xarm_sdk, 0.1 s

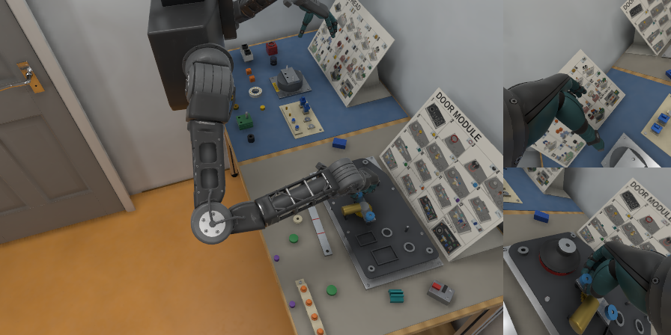R 425 -347 82, 0 1 -100, 83 56 1, 14, tips 8 33 123, 24 61 124, 7 63 125, -10 40 61. L 417 251 254, 0 -1 -100, -98 20 0, 96, tips 15 12 123, 21 -106 124, 4 -106 125, -13 -107 122. Base. Camera 109 -1035 1097, 1 64 -77, 99 -10 -8
right.set_servo_cartesian([424.6, -346.9, 82.4, 179.6, -0.4, 124.3])
right.set_gripper_position(123)
right.move_thumb(7.7, 33.2, 122.6)
right.move_index(23.5, 61.0, 124.3)
right.move_middle(6.7, 63.1, 125.4)
right.move_ring(-9.8, 40.4, 61.1)
left.set_servo_cartesian([417.3, 251.4, 254.1, -179.7, -0.4, -101.4])
left.set_gripper_position(850)
left.move_thumb(15.0, 12.1, 123.1)
left.move_index(21.0, -105.7, 124.2)
left.move_middle(4.0, -106.3, 125.3)
left.move_ring(-12.5, -106.8, 121.6)
base.move(0.0, 0.0, 0.0)

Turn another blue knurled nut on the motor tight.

right.set_servo_cartesian([425.0, -346.0, 82.4, 179.2, -0.1, 103.8])
right.set_gripper_position(3)
right.move_thumb(21.7, 60.2, 111.6)
right.move_index(21.3, 50.7, 120.5)
right.move_middle(5.7, 45.1, 117.4)
right.move_ring(-9.8, 40.4, 58.1)
left.set_servo_cartesian([417.3, 251.7, 254.1, -179.7, -0.3, -101.4])
